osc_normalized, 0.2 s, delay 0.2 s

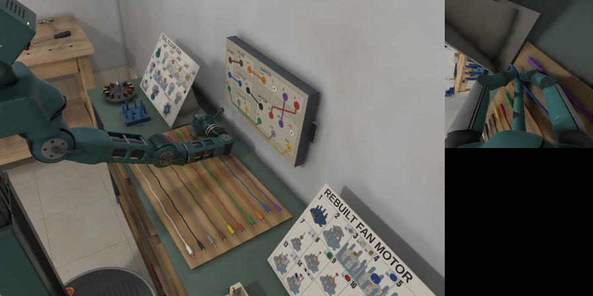R 614 276 885, -4 84 -54, 2 -54 -84, 7, tips 0 -14 153, 9 5 153, -9 5 153. Base. Camera 119 -835 1766, 38 67 -63, 88 -48 2

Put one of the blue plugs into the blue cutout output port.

[-0.005, -0.002, 0.024, 0.000, 0.000, 0.000, 0.99, 0.000, 0.028, -0.012, -0.043, -0.028, -0.026, 0.042, -0.028, -0.026, 0.000, 0.000, 0.000]
